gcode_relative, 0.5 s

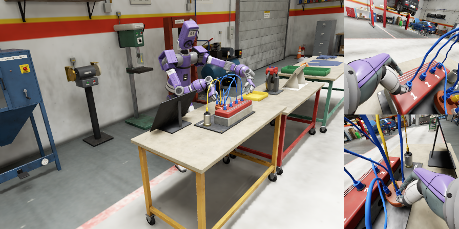R 552 6 123, 55 35 -76, 40 -91 -13, 1, tips 16 34 124, 19 58 125, 6 44 67, -10 38 58. L 669 196 185, -3 -70 -71, -100 4 0, 20, tips 15 -22 125, 15 -72 125, 6 -43 74, -10 -40 66. Base. Camera 2104 -1341 791, -82 46 -35, 51 86 -7

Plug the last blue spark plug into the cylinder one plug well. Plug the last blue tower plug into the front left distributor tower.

T1 G91 G1 X-0.7 Y2.0 Z-6.1 A0.0 B0.0 C0.0 S0.4
T2 G91 G1 X0.0 Y0.0 Z0.0 A0.0 B0.0 C0.0 S20.2
